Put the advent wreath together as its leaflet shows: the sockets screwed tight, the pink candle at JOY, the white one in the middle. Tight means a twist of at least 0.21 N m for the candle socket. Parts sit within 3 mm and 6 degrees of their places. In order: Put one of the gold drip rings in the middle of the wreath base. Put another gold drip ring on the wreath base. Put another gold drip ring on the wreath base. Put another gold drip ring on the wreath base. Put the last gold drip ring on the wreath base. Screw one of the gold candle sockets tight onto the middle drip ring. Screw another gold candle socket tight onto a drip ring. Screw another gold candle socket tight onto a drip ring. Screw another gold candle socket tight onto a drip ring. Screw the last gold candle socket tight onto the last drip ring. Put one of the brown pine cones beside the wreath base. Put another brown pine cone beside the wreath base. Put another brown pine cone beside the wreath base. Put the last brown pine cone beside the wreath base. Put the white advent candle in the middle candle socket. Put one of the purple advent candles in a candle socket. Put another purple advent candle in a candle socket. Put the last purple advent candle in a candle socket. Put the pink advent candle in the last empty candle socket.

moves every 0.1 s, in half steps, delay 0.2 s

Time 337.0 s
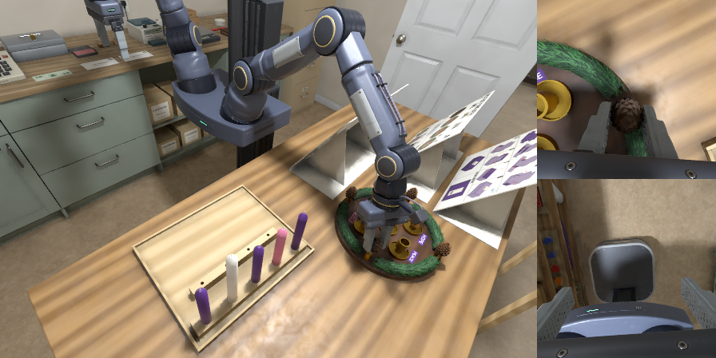C544 R395579454500600500429500570110e401510532 L577642340506596474403500476031e541542413

L499514502
L499504502
hold
hold
L500502502500500500514
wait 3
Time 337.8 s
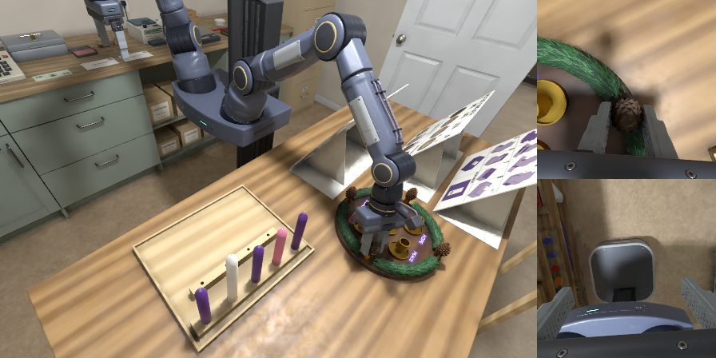C544 R395579454500600500429500570110e401510532 L577646340507596473403500476031e542544412

hold
L499496502
hold
hold
hold
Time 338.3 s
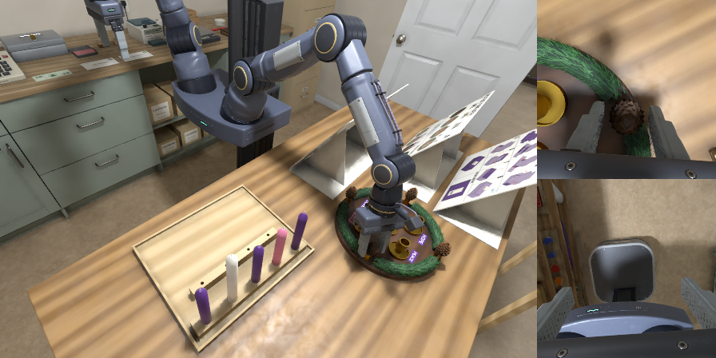C544 R395579454500600500429500570110e401510532 L577647340506596473403500476045e542545412

L500488502500500500495
L501476504
L501464504
L499456502
L489434498
L476416495
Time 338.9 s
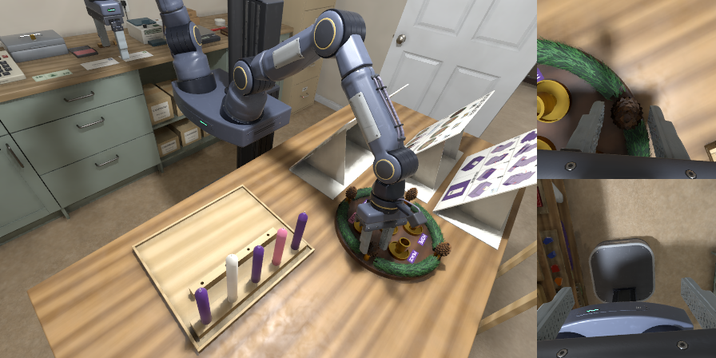C544 R395579454500600500429500570110e401510532 L577643340507596473403500476045e541542413

L452420487502500500500
L428434480
L412454473502500501500e467478501
L407462472502500501500e470484497
L405468471e470488493
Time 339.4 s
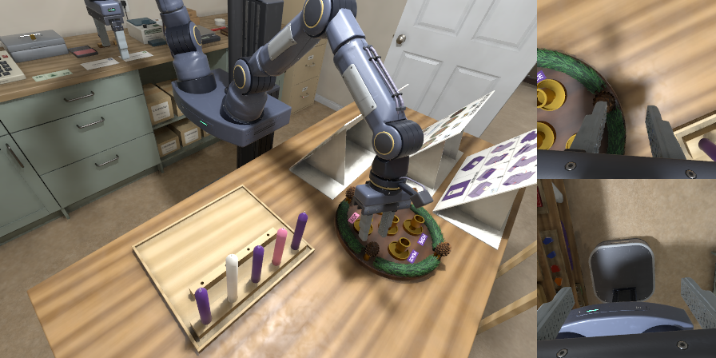C544 R395579454500600500429500570110e401510532 L567625337507596474403500476040e533533416

L405466471502500500500
L405466471502498501500
L405466471
L407468472
L403468471502500501500
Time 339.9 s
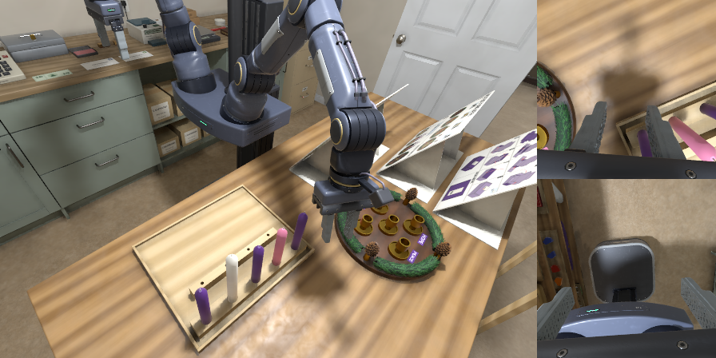C544 R395579454500600500429500570110e401510532 L542615328506597476403500475040e525530414

L405468471
L405466471
L407466472
L405466471502500500500
L403468471502500501500
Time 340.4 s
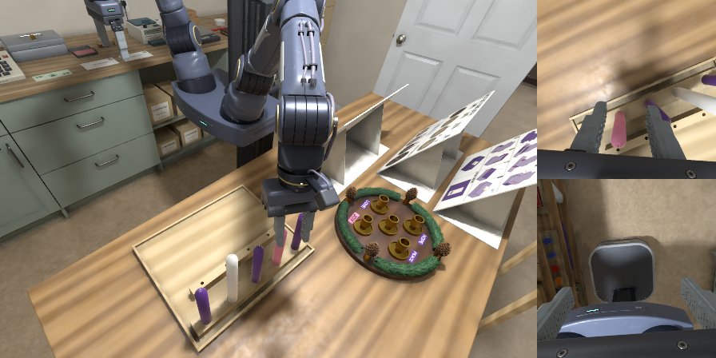C544 R395579454500600500429500570110e401510532 L517607320506597478403500475040e516531409

L412474473
L436494482
L461514491502500500500
L483516498
hold
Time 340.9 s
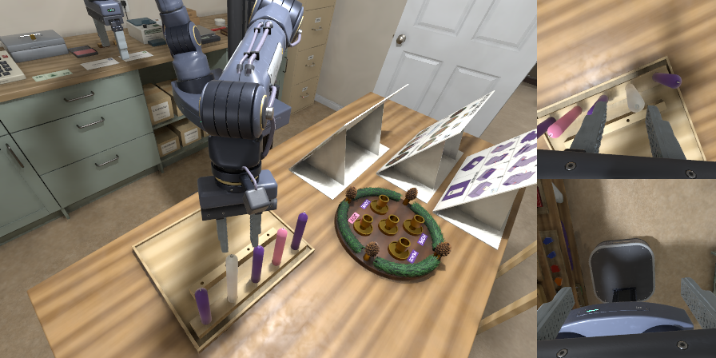C544 R395579454500600500429500570110e401510532 L494601312506598479403500475040e505536401

hold
hold
hold
L500520502
L502544500
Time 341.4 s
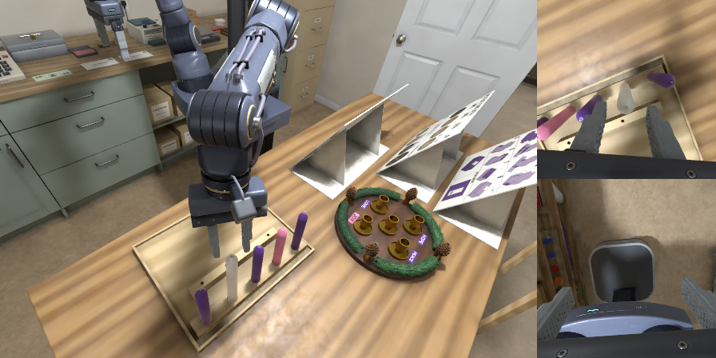C544 R395579454500600500429500570110e401510532 L492604311506598480403500475040e504538400

L502556500
L500554502499500502500
L501548504
L501536504e506512492
L499520502e504510493
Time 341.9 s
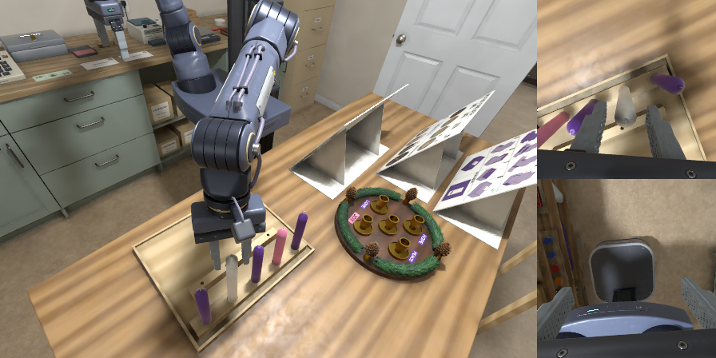C544 R395579454500600500429500570110e401510532 L492615311505598480403500475040e504540398

Le501506496
hold
hold
hold
hold
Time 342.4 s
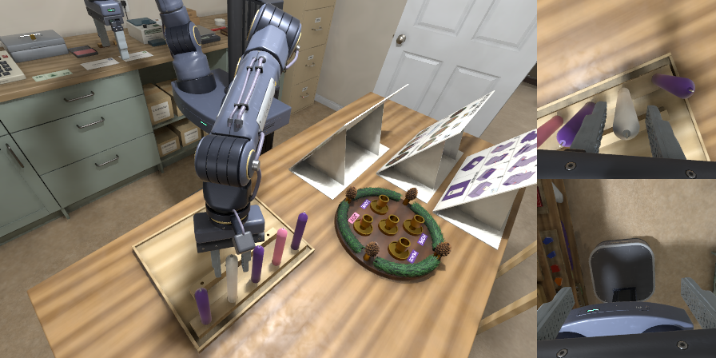C544 R395579454500600500429500570110e401510532 L492620311505598480403499475040e505542397

L501498504500500498460
hold
L500498502500500500500
L500496502
hold
hold
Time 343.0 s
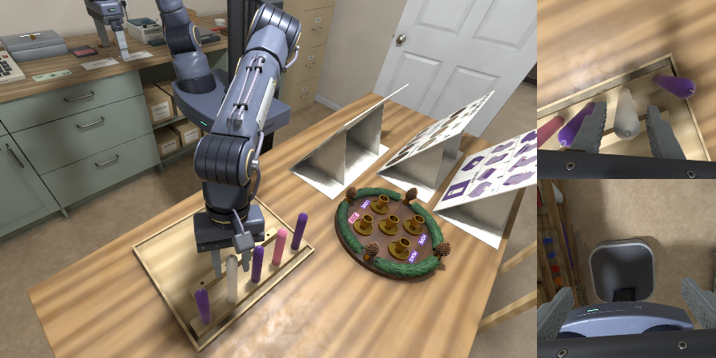C544 R395579454500600500429500570110e401510532 L492620311505598480403500475034e505542397

hold
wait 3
L499484504
L499468504
L501456504
L500456502
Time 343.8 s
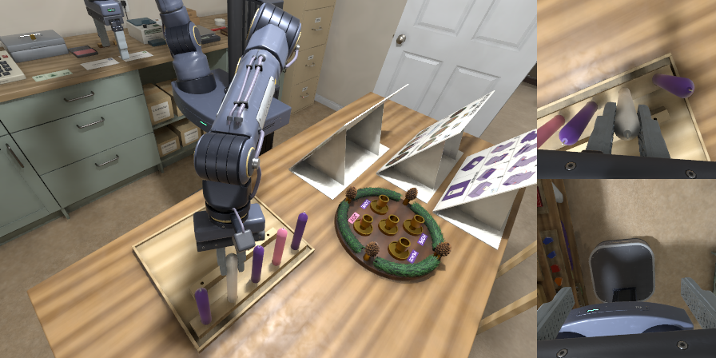C544 R395579454500600500429500570110e401510532 L492618311505598480403500475021e505542397

L499470502
hold
hold
hold
L513462505
L532432507
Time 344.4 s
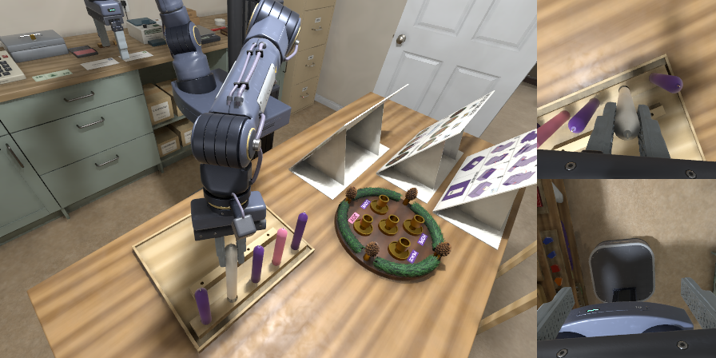C544 R395579454500600500429500570110e401510532 L492611311505598480403500475021e505540399

L566436511
L594464517500498500500
L611482517
L613486519
L610488524
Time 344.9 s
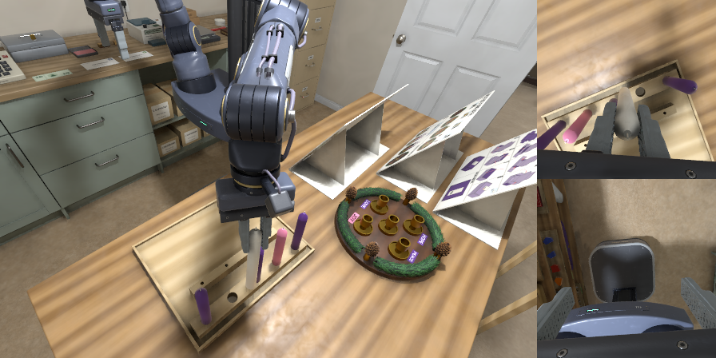C544 R395579454500600500429500570110e401510532 L504601312505598480403500474021e510536402

L610488530500498498500
L606488539
L603488546
L599488557
L595488564
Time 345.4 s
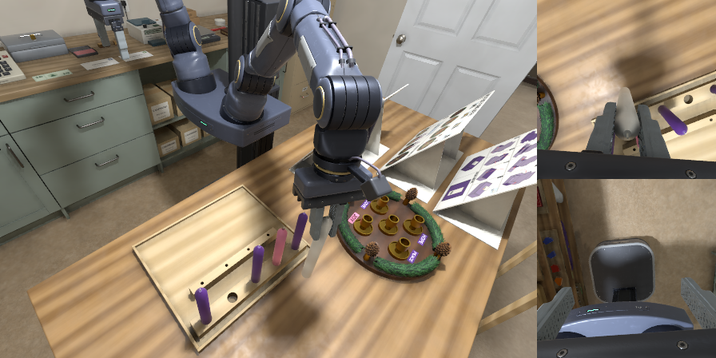C544 R395579454500600500429500570110e401510532 L534598319506598480404500473021e520533409

L594488569500498500500e531478544
L590488569
L592488571
L590488569
L592488569
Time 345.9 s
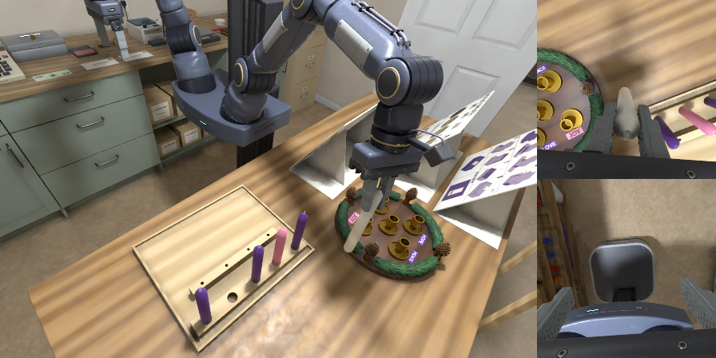C544 R395579454500600500429500570110e401510532 L559596335506598479404500472021e528527420

L592490569
L592490569500498500500
L590492569
L587506566
L577528558
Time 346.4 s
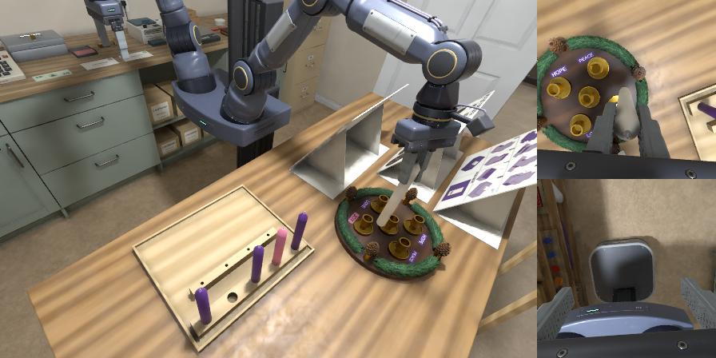C544 R395579454500600500429500570110e401510532 L584593353505598479404499472021e533525427

L550544538
L523548517
L503532505
L499510504500498498500
hold
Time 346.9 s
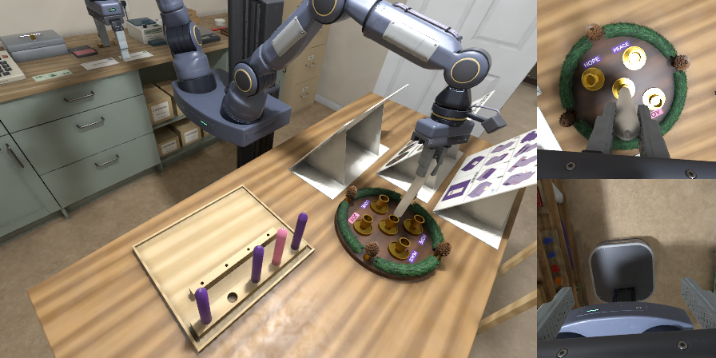C544 R395579454500600500429500570110e401510532 L600601365505598480404499472021e539529428

hold
hold
L498504500
L498510500
L498514500
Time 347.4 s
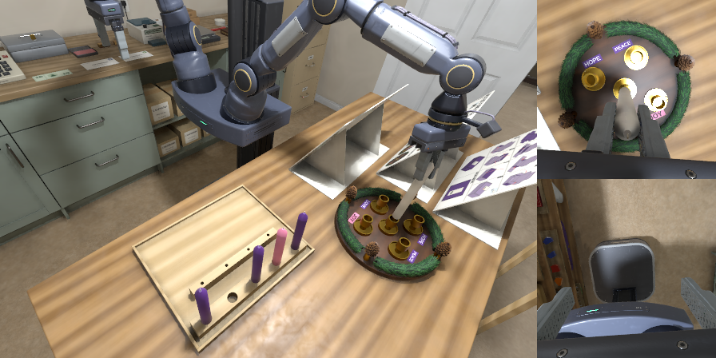C544 R395579454500600500429500570110e401510532 L600603365506598479404500471021e538528428

L499514502
L499510502
hold
L500508502500500502500
hold
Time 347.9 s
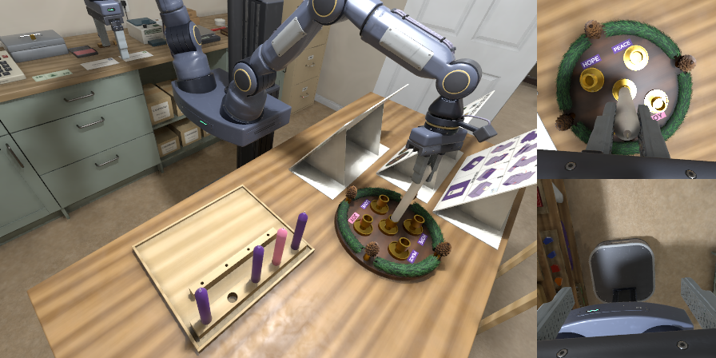C544 R395579455500600500429500570110e401510532 L599605365507598479404500471021e539529427

hold
L498500500
L500494500502500501500
hold
hold
hold
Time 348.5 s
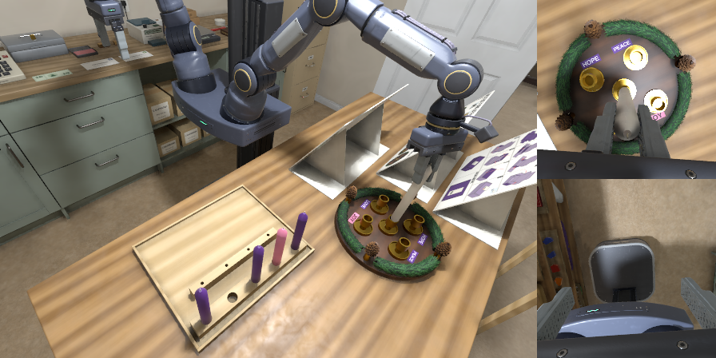C544 R395579454500600500429500570110e401510532 L600605364506598480404500471021e539530427

hold
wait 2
L500498502
L500502502
L500506502
L500506502
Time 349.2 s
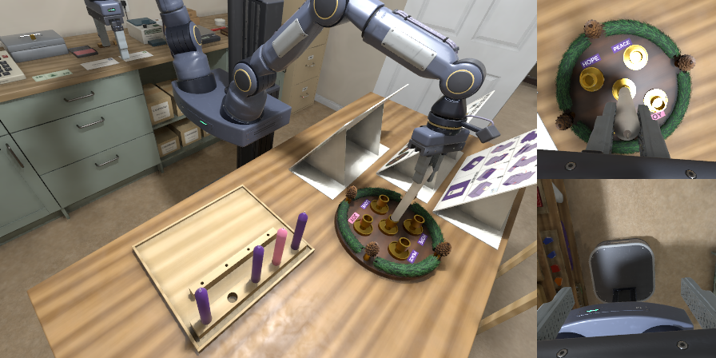C544 R395579454500600500429500570110e401510532 L600605364505598480404499471021e539530427

L500506502
hold
hold
L499500502500500498500
L497494503
hold
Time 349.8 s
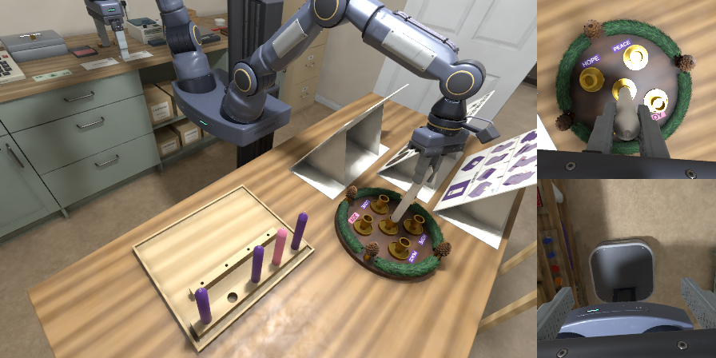C544 R395579454500600500429500570110e401510532 L600605364505598480404499471021e540530426

hold
hold
hold
hold
L500504502
L500508502
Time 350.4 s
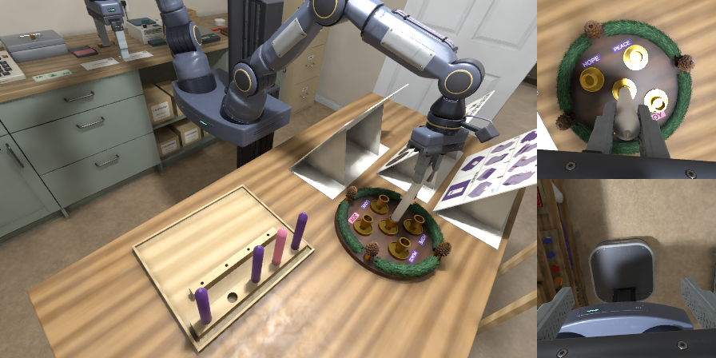C544 R395579454500600500429500570110e401510532 L600605364506598480404500471021e539529427

L499506502
L499506502
hold
hold
L500500502
L501494504
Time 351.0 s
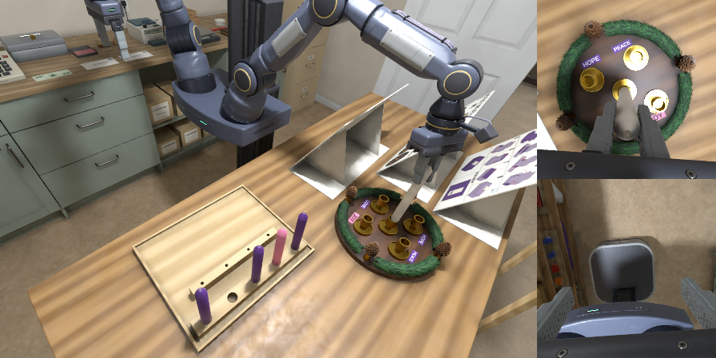C544 R395579454500600500429500570110e401510532 L600605364506598480404500471021e539529427

hold
L499492502
hold
L499496502
hold
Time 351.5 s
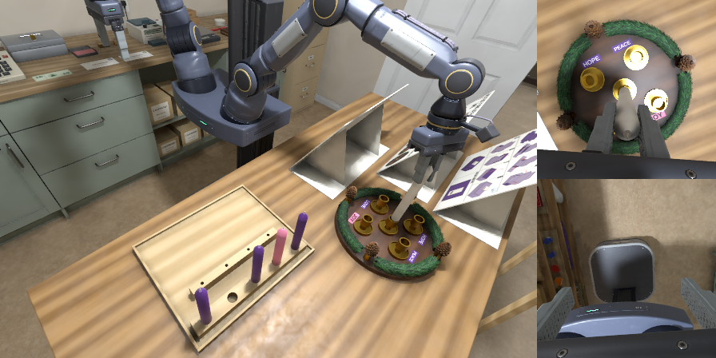C544 R395579454500600500429500570110e401510532 L600605364506598480404500471021e539529427

hold
L499498504
L499498506
L499504506
L499510504
L499508502
hold
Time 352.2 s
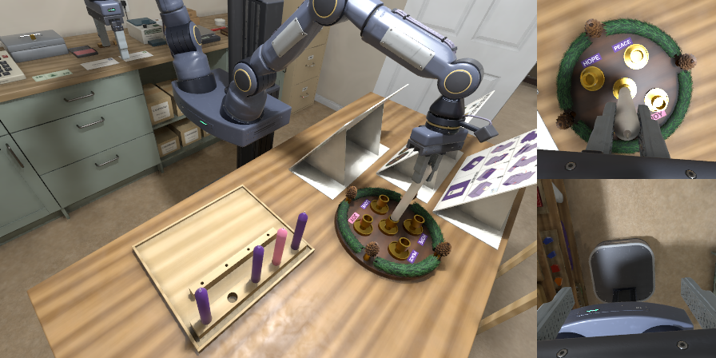C544 R395579454500600500429500570110e401510532 L600605365506598480404500471021e539529427

hold
L499512502
L500524502
L500524502
L500512502
